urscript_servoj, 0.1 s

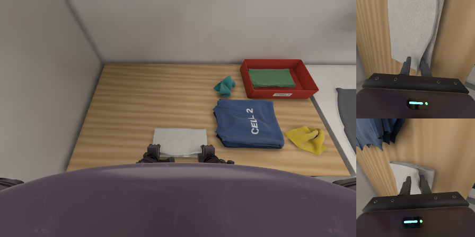R joints -23 37 -50 113 34 -42 -61, 312 -130 35, 58 7 -81, -81 1 -58, 24. L joints -23 31 -50 112 36 -42 -67, 315 103 36, 58 -8 -81, -82 0 -58, 24. Torso joints 890. Base. Head 0 62. Camera 116 0 762, 47 0 -88, 0 -100 0
servoj([-0.4096, 0.6403, -0.8684, 1.9742, 0.5992, -0.7298, -1.0640]) # right
rq_move(199) # right
servoj([-0.4100, 0.5384, -0.8671, 1.9499, 0.6321, -0.7377, -1.1779]) # left
rq_move(199) # left
set_torso([0.890])
set_base([0.000, 0.000, 0.0000])
set_head([0.0008, 1.0828])

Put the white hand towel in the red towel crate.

servoj([-0.4152, 0.6442, -0.8674, 1.9825, 0.5974, -0.7391, -1.0630]) # right
servoj([-0.4148, 0.5407, -0.8677, 1.9577, 0.6334, -0.7477, -1.1797]) # left
set_base([0.000, 0.000, -0.0001])
set_head([0.0008, 1.0816])
